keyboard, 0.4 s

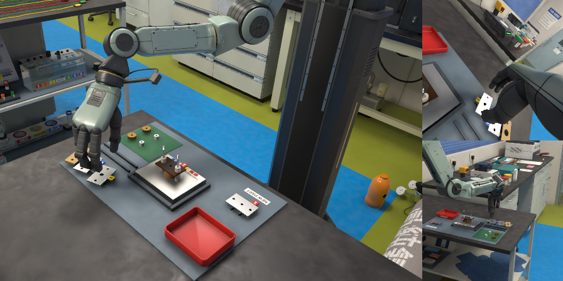R -211 563 750, 0 100 -1, -38 -1 -93, 59, tips 19 17 149, 31 95 150, 9 95 150, -13 48 79. Base. Camera 641, 4 56 83, 100 -8 0

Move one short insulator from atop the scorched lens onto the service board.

> d75 r53 w10 q7 x32 thumb 0 12 0 index 0 -14 0 middle 0 -14 0
